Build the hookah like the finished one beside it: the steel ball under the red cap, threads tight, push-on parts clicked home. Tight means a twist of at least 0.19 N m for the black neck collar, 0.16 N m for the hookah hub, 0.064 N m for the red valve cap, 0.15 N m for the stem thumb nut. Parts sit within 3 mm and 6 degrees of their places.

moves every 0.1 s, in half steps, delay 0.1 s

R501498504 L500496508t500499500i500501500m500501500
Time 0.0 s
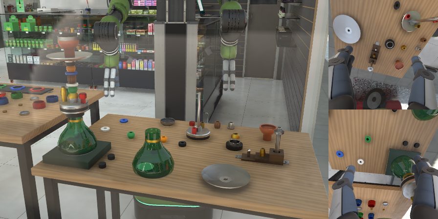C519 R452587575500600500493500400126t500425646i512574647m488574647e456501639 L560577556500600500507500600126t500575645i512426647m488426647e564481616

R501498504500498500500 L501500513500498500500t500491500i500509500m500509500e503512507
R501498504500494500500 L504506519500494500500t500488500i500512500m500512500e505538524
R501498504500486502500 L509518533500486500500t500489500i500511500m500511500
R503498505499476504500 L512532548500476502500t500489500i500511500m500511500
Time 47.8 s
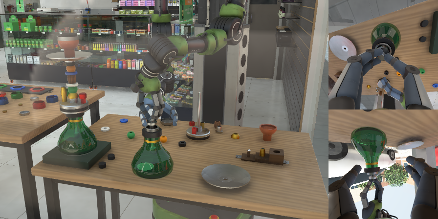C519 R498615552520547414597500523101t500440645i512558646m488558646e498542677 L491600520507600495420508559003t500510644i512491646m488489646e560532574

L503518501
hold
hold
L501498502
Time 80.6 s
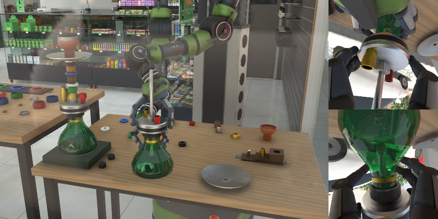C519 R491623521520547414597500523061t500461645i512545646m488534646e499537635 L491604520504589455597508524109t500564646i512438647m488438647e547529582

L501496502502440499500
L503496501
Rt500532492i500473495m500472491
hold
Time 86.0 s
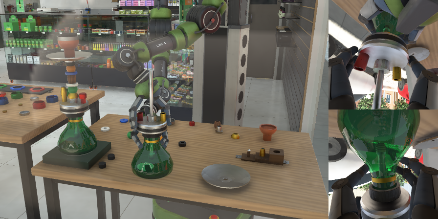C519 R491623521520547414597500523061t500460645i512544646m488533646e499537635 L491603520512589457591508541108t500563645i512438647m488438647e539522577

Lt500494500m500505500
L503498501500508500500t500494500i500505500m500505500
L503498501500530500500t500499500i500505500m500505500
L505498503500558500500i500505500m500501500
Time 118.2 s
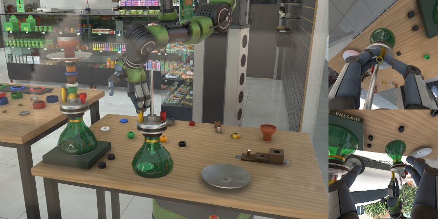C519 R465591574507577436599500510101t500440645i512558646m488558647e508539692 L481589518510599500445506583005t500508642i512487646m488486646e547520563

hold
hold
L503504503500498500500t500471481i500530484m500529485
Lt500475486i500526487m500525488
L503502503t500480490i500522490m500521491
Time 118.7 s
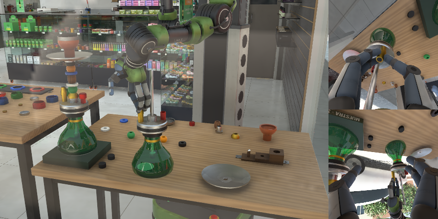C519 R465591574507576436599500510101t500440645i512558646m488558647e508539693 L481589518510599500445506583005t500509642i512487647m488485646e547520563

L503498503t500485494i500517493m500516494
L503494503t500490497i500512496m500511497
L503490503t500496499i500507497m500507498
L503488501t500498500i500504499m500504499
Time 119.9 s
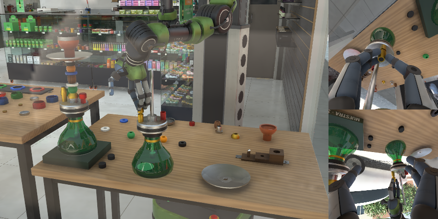C519 R465591574507577436599500510101t500440645i512558646m488558647e508539693 L482587518510599500444506583010t500513645i512487647m488485647e547521564

Lt500499500i500501500
Lt500495498i500503499m500503499
Lt500491496i500505498m500505498
L503496501t500490496m500506498
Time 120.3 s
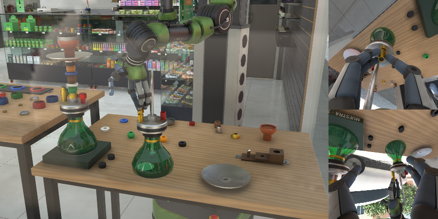C519 R465591574507576436599500510101t500440645i512558646m488558647e508539693 L482587518510599500444506583010t500513645i512486647m488485647e547521564

L503490501
L503486501t500493497
L501486502
L501488502
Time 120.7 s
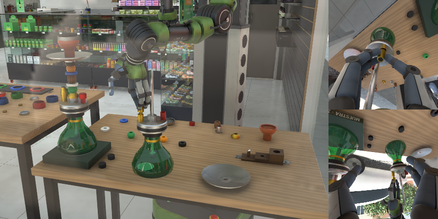C519 R465591574507576436599500510101t500440645i512558646m488558647e508539693 L482585518510599500444506583008t500511644i512486647m488485647e547521564

hold
L503494501
hold
hold
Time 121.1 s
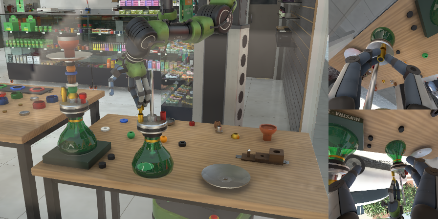C519 R465591574507576436599500510101t500440645i512558646m488558647e508539693 L482584518510599500444506583008t500511644i512486647m488485647e548521564

hold
hold
L501498502
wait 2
L501500504499500498500t500486493i500510497m500511496
L501504504499500496500t500477487i500518493m500519492
L501510504496500495500t500474484i500522491m500523490
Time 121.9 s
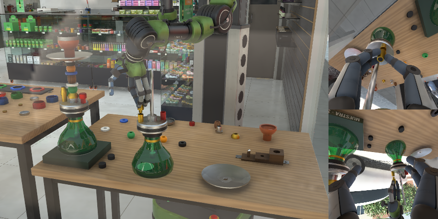C519 R465591574507576436599500510101t500440645i512558646m488558647e508539693 L482585518512599500444507583006t500509643i512486647m488485647e547521564

L501516504496500495500i500522490
L501520504m500523489
L501522504m500524489
L504530505t500474483i500525488m500527487
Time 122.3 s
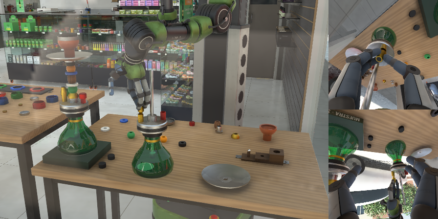C519 R465591574507576436599500510101t500440645i512558646m488558647e508539693 L481586518513599498444509583005t500507641i512486647m488484647e546520564

L504538507t500472481i500528486m500531485
L504544507t500471481i500532482m500533483
L502536506500500500500t500472481
L504534507
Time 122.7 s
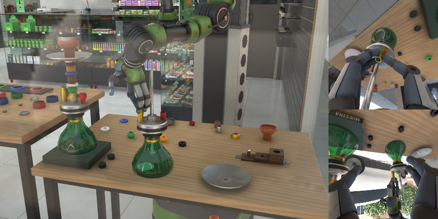C519 R465590574507576436599500510101t500440645i512558646m488558647e508539692 L481589518513599496444511582004t500506640i512487647m488484646e545519564

L506536506
hold
hold
hold
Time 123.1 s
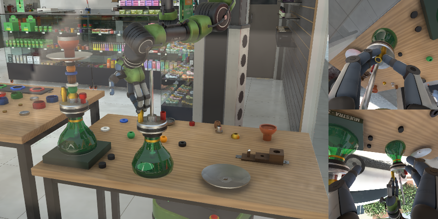C519 R465590574507576436599500510101t500440645i512558646m488558647e508539692 L481589518514599495444511582004t500506640i512487647m488483646e545519564

L506526506
L506518506
L506508506
L506500506
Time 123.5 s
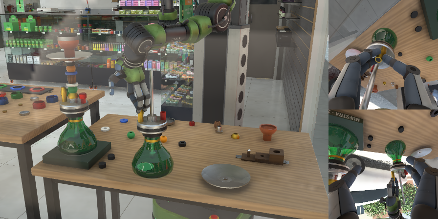C519 R465591574507576436599500510101t500440645i512558646m488558647e508539692 L481589518514599496445511582004t500506640i512487647m488484646e545520564

L506500506
hold
hold
hold
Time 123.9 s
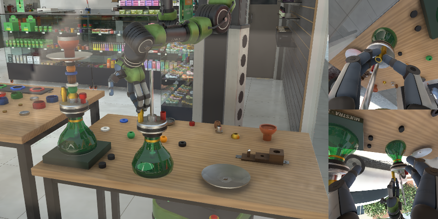C519 R465591574507577436599500510101t500440645i512558646m488558647e508539693 L481589518514599497445510583004t500506640i512487647m488484646e546521565

L504502505
hold
Lt500485492i500517493m500518493
L504502505502498499500t500499500i500501500m500501500
Lt500501500i500499500m500499500
L504502505502500499500t500502500i500497500m500497500
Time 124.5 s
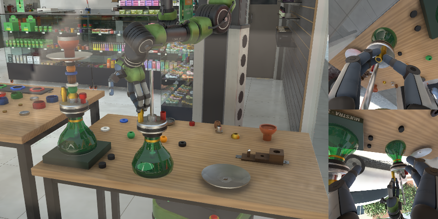C519 R465591574507576436599500510101t500440645i512558646m488558647e508539693 L481588518514599497444510582006t500508641i512486647m488483647e546520565

Lt500503500i500497500m500497500
L505500503t500508501i500491500m500494500
L503498501t500513503i500491500m500494500
L503496501t500514503m500497499
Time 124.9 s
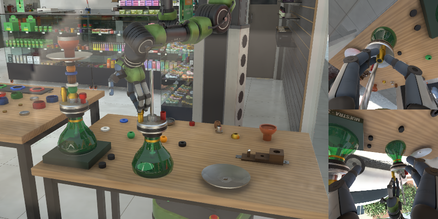C519 R465591574507577436599500510101t500440645i512558646m488558647e508539693 L482589519514599498444510583017t500513642i512480647m488478647e546520565

L503490501t500508503i500498500m500500499
L503482501
L503472501503500501500i500501500m500501500
L503464501506498504500
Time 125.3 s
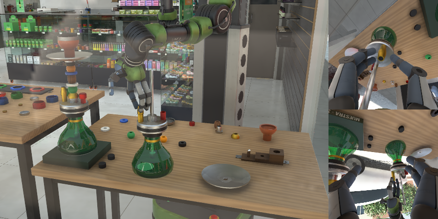C519 R465591574507576436599500510101t500440645i512558646m488558647e508539693 L482586519514599498444509583030t500524645i512476647m488476646e547521565

L502462499511492509500
L503470497517488513500
L505478496525484517500
L506484494528480522500
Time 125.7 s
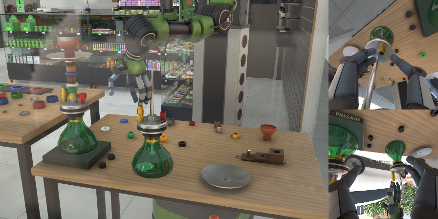C519 R465591574507576436599500510101t500440645i512558646m488558647e508539693 L482581519508600505440501580030t500524645i512476647m488477646e549521563

L504486494529480524500
L505488496527480525500
L505490496524482522500
L504492499518486517500
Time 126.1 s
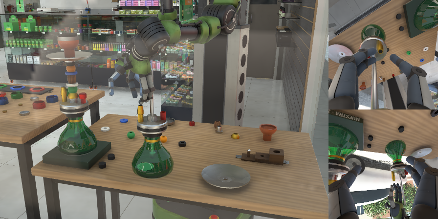C519 R465591574507577436599500510101t500440645i512558646m488558647e508539693 L482579518493597522433479571030t500524645i512476647m488477646e553521559

L502494499512490511500
hold
hold
hold
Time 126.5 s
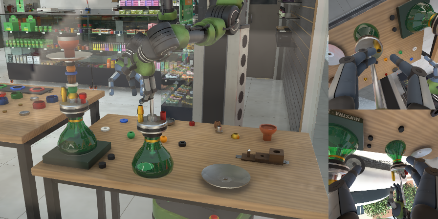C519 R465591574507577436599500510101t500440645i512558646m488558647e508539693 L482578518486595528431470566030t500524645i512476647m488477646e554521559

Li500501500
Lt500490502i500503502m500503502
L503498501t500473501i500504506m500506506
Lt500454494i500508508m500511508
Lt500446483i500513506m500513506
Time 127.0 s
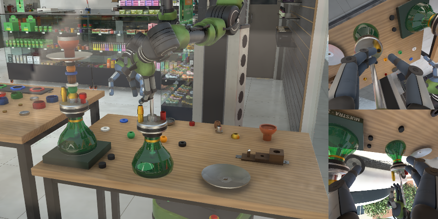C519 R465591574507577436599500510101t500440645i512558646m488558647e508539693 L482578518486595528431470566013t500509648i512478651m488479651e554521559

Lt500459483m500510503
Li500509500
Lt500485490i500504500m500505500
Lt500491494i500513496m500513496
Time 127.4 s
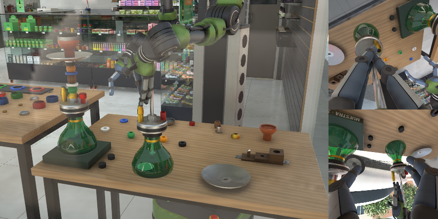C519 R465591574507577436599500510101t500440645i512558646m488558647e508539693 L482578518486595528431470566000t500478643i512477657m488477657e554521559

Lt500501497i500517485m500518485
Lt500514501i500516466m500517466
Lt500519501i500511456m500508457
Lt500518502i500504462m500504466
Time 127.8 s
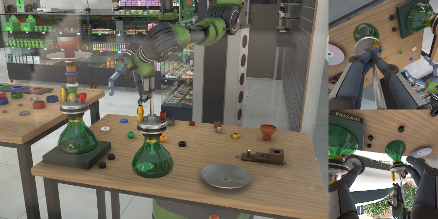C519 R465591574507577436599500510101t500440645i512558646m488558647e508539693 L482578518486595528431470566000t500481641i512488640m488489640e554521559

Lt500517505i500499477m500498480
Lt500518510i500500488m500501485
Lt500519512i500500491m500500488
Lt500523515i500500493m500499495
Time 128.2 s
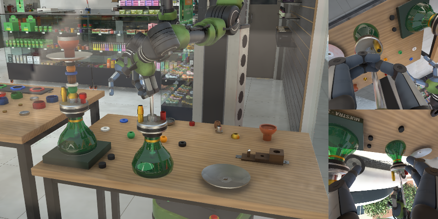C519 R465591574507577436599500510101t500440645i512558646m488558647e508539693 L482578518486595528431470566000t500475625i512486619m488486619e554521559

Lt500533520i500497501m500495504
Lt500560527i500480521m500478522
Lt500586524i500452529m500452529
Lt500596517i500437524m500437523
Lt500590510i500435515m500443510
